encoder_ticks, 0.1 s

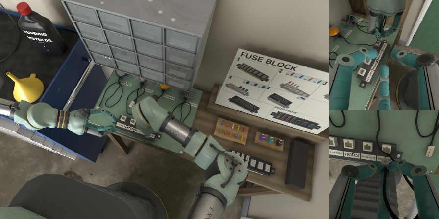R joints 61 21 -80 100 -154 106 -25, 470 -36 878, 9 8 -99, -38 -92 -11, 4, tips 0 -12 146, 12 9 145, -3 2 144. L joints 78 56 -122 125 -20 -11 -151, 411 90 952, 33 -81 -49, -71 -56 44, 30, tips 0 23 146, 19 -11 146, -20 -12 147. Torso joints 452. Base. Camera 232 -192 1721, 37 14 -92, 34 -94 -1
2745,2285,1132,3185,290,3255,1768,4,0,-12,146,12,9,145,-3,2,144,2941,2688,664,3467,1821,1921,329,30,0,23,146,19,-11,146,-20,-12,147,452,0,0,2048

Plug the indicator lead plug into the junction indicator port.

2783,2242,1078,3081,362,3247,1810,11,0,8,134,-10,-6,129,17,-10,127,2941,2687,664,3467,1822,1920,329,29,0,23,146,20,-11,146,-20,-11,146,452,0,0,2048
